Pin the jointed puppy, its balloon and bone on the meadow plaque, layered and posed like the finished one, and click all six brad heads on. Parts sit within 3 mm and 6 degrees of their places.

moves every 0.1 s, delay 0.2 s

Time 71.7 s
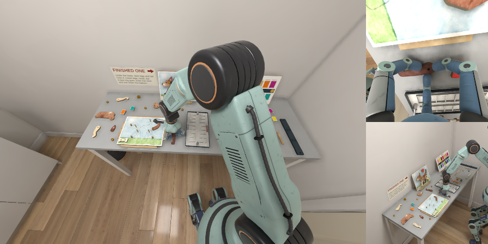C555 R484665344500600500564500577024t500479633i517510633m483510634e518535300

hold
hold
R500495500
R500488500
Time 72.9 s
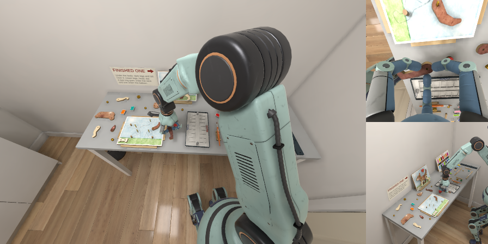C555 R479649344500600500560500580024t500479632i517509632m484510633e520528293

R437501504500479500500
R435500505500479500500
R440500504500483500500
R446501503500487501500
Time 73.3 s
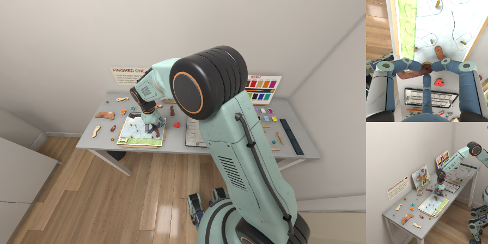C555 R455648345500600500536500593024t500479632i516509632m483510633e508536295

R463505502500493501500
R479507502
R491505501
hold
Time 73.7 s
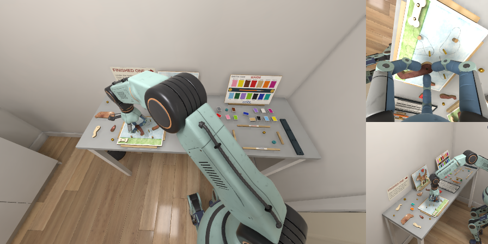C555 R433649346501600500518500598024t500478632i516509632m483510633e495550297

hold
hold
R500507501
R500514501
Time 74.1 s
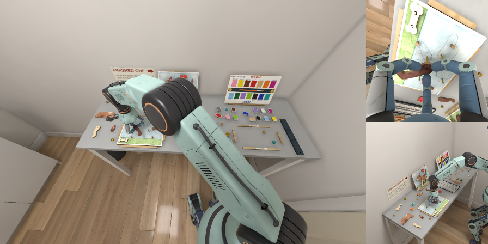C555 R431650346500600500518500598024t500478632i516509632m483510633e494552297

R500513501
R500507501
R500505500
R500505500
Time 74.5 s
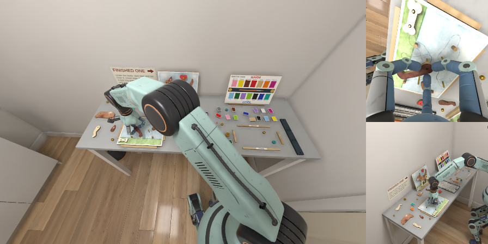C555 R431654347500600500518500598024t500478632i516509632m483510633e493554298

R500506500
R500507500
R500510500
R500512500
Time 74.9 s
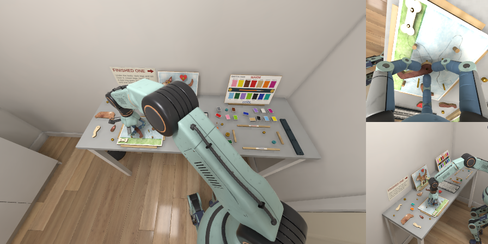C555 R431656347500600500518500598024t500478632i516509632m483510633e492555298

R500511500
R500509500
R500505500
hold
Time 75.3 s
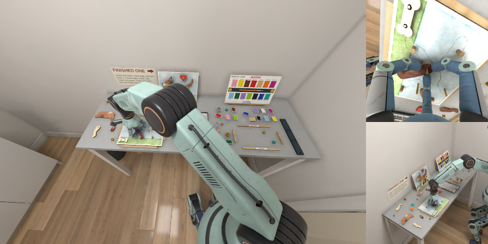C555 R431661347500600500518500598024t500478632i516509632m483510633e492557299

hold
Ri500499499m502498499
Rt500501500i500500499m501499500
Rt500499500i501501500m499501500
Rt500496500i503502500m497502500
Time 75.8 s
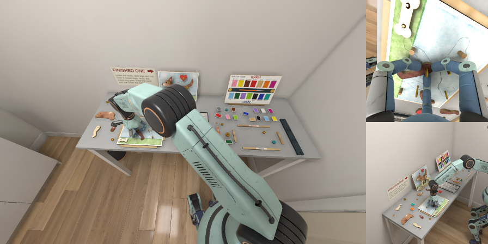C555 R431662347500600500518500598024t500478632i516509632m483510633e491558299

Rt500495500i504502501m496502500
Rt500497500i504503501m495503500
Ri503502501m497502500
hold
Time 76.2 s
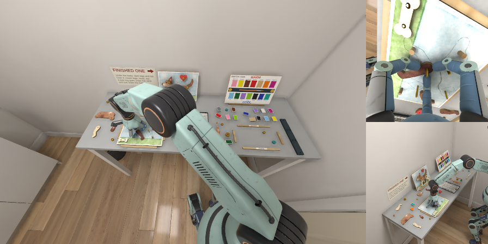C555 R431662347500600500518500598029t500475633i519511632m481511633e491558299

hold
hold
R500498500
R500490500
R501482499500499500500
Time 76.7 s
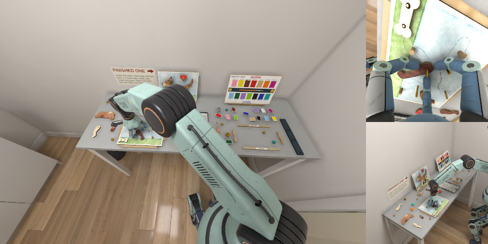C555 R431662347500600500518500598034t500474633i521512633m478513633e491558299

R503481496500497500500
R507484490500493500500
R514491478500483500500
R520497469500474500500
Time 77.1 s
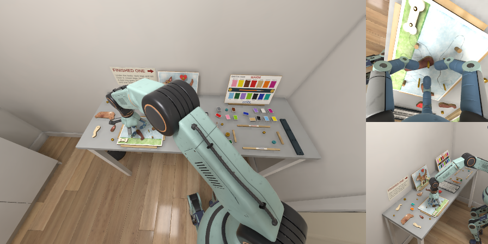C555 R432655346500600500514500599034t500474633i521512633m478513633e493554298

R518504473500474500500
R512510482500480500500
R506517491499487499500
R501519497499494499500
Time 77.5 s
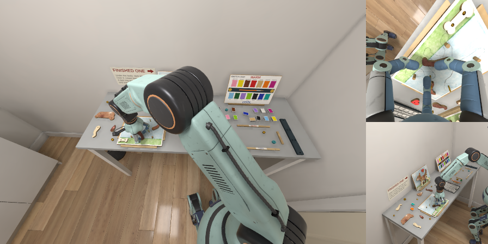C555 R439655335499600501480499598034t500474633i521512633m478513633e498543293

R498515499500498500500
R496509497
R494503495
R493501494
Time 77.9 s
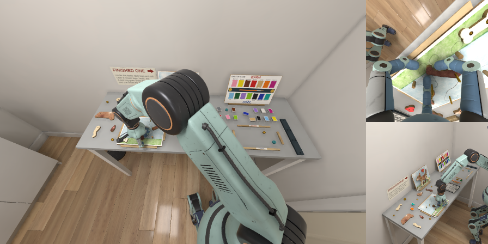C555 R439662333500600500472500596034t500474633i521512633m478513633e496545294

R492500494
R492500494
R492500493
R492500494
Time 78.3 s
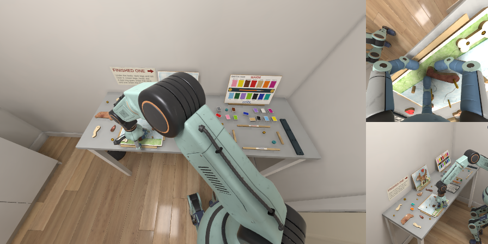C555 R436662330500600500472500596034t500474633i521512633m478513633e495546293

R495500496
hold
hold
hold
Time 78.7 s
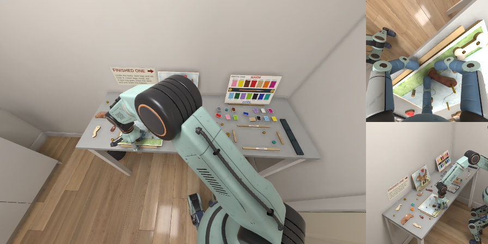C555 R434663328500600500472500596034t500474633i521512633m478513633e493546292

Rt500498500i503501500m498501500
hold
Rm498501500
Ri501501500
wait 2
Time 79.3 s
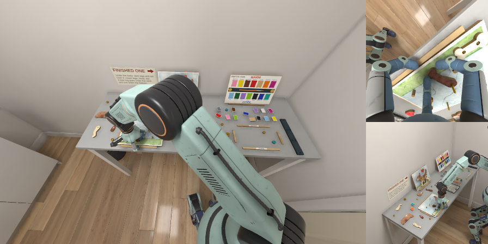C555 R434663328500600500472500596039t500472632i524514633m476514633e493546292

R500495500
R500488500
R501480501
R503473503
R508473509
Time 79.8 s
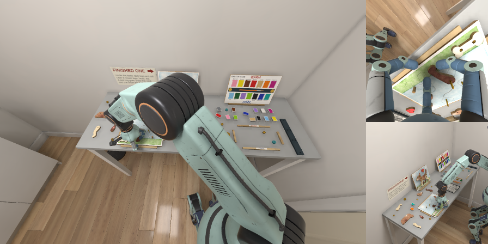C555 R434659328500600500472500596039t500472632i524514633m476514633e494545291

R515481518500501500500
R524489529
R533495539500502500500
R538499544500503499500
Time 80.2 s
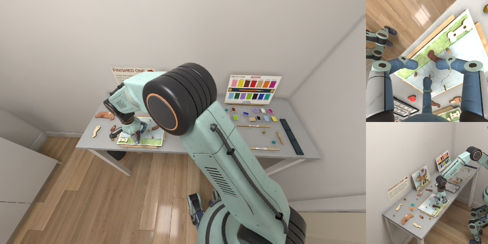C555 R439649334500600500473500596039t500472632i524514633m476514633e499540291

R541501547500503499500
R543501550500503500500
R542500550500503500500
R542499550
